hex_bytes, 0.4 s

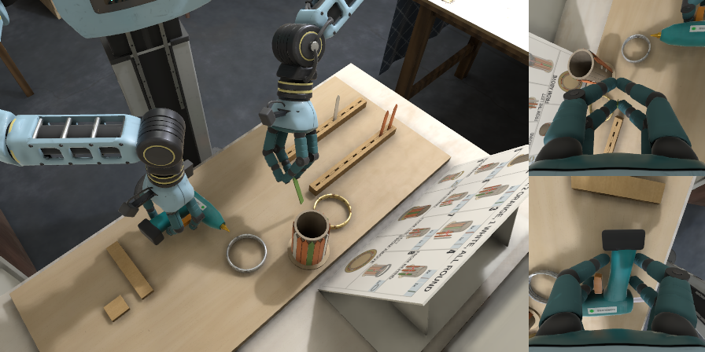R -195 701 394, -13 99 -5, -75 -7 66, 30, tips 18 -17 131, 19 29 131, -19 26 131, -19 -38 131. L 25 631 444, -8 80 -59, -82 29 50, 0, tips 18 6 131, 19 -7 130, -19 -6 131, -19 9 131. Base. Camera 777, -2 82 57, 100 3 0

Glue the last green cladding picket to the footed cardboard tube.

800800800800800800DF78008008008008008008008008008008008009B877C9FE8038157FAFEB800800800800800800800800800800800800800800800
